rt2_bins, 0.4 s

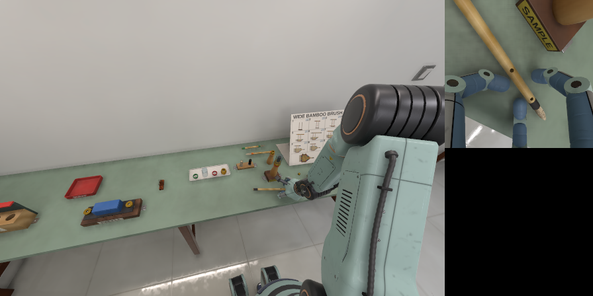R 370 -217 7, 45 -11 -88, 24 -94 24, 30, tips 0 -21 132, 23 13 146, -17 12 132. Base. Camera 55 192 698, 70 -16 -70, -22 -98 0

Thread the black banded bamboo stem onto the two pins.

0 129 128 127 128 128 128 207 128 128 128 123 126 129 128 128 128 128 128 128
